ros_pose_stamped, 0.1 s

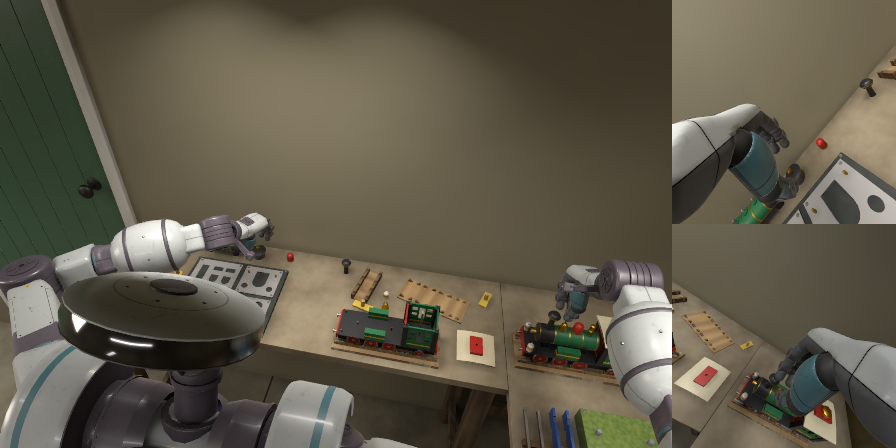R 600 -681 257, 0 0 -100, 100 1 0, 13, tips 22 41 153, 34 75 155, 9 74 154. L 789 173 130, 31 10 -95, -92 30 -27, 55, tips 21 -20 153, 33 -96 154, 9 -96 154. Base. Camera -211 -284 1115, 75 15 -64, 21 -98 1
right_pose: {position: {x: 0.5999, y: -0.6814, z: 0.2567}, orientation: {x: 0.703, y: 0.711, z: 0.000, w: 0.001}}
right_gripper: {position: 0.0128}
right_thumb: {thumb_x: 0.0215, thumb_y: 0.0413, thumb_z: 0.1528}
right_index: {index_x: 0.0339, index_y: 0.0746, index_z: 0.1547}
right_middle: {middle_x: 0.0093, middle_y: 0.0744, middle_z: 0.1545}
left_pose: {position: {x: 0.7895, y: 0.1729, z: 0.1303}, orientation: {x: -0.590, y: 0.790, z: -0.054, w: 0.157}}
left_gripper: {position: 0.0549}
left_thumb: {thumb_x: 0.0214, thumb_y: -0.0204, thumb_z: 0.1530}
left_index: {index_x: 0.0334, index_y: -0.0955, index_z: 0.1543}
left_middle: {middle_x: 0.0092, middle_y: -0.0958, middle_z: 0.1542}
base: {forward: 0.0000, left: 0.0000, turn_left: 0.000}

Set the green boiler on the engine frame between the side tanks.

right_pose: {position: {x: 0.6001, y: -0.6814, z: 0.2564}, orientation: {x: 0.703, y: 0.711, z: -0.001, w: 0.001}}
right_thumb: {thumb_x: 0.0208, thumb_y: 0.0410, thumb_z: 0.1529}
right_index: {index_x: 0.0339, index_y: 0.0742, index_z: 0.1547}
left_pose: {position: {x: 0.8134, y: 0.2351, z: 0.1235}, orientation: {x: -0.649, y: 0.730, z: -0.088, w: 0.195}}
left_gripper: {position: 0.0551}
left_thumb: {thumb_x: 0.0215, thumb_y: -0.0201, thumb_z: 0.1528}
left_index: {index_x: 0.0333, index_y: -0.0948, index_z: 0.1545}
left_middle: {middle_x: 0.0092, middle_y: -0.0952, middle_z: 0.1543}
